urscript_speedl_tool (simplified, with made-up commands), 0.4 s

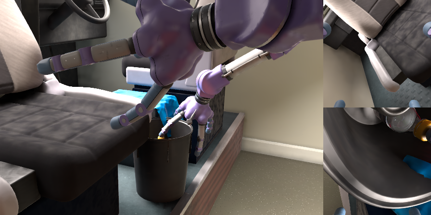R 111 502 1268, -26 89 37, -35 -45 82, 195, tips 0 -110 179, 114 0 177, 0 110 179, -109 0 179. L -95 83 535, -82 29 49, 52 2 85, 195, tips 0 110 179, 110 0 179, 0 -110 179, -110 0 179. Camera 713, 0 30 95, 100 -1 0

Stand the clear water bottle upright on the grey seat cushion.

right: speedl(in_tool([-0.023, -0.011, -0.019, 0.12, -0.09, 0.03]), a=5)
right: rq_move(0)
right: set_thumb([0.000, 0.000, 0.000])
right: set_index([-0.007, -0.001, 0.001])
right: set_middle([0.000, 0.000, 0.000])
right: set_ring([0.000, 0.000, 0.000])
left: speedl(in_tool([0.000, 0.000, 0.000, 0.00, 0.00, 0.00]), a=5)
left: rq_move(0)
left: set_thumb([0.000, 0.000, 0.000])
left: set_index([0.000, 0.000, 0.000])
left: set_middle([0.000, 0.000, 0.000])
left: set_ring([0.000, 0.000, 0.000])
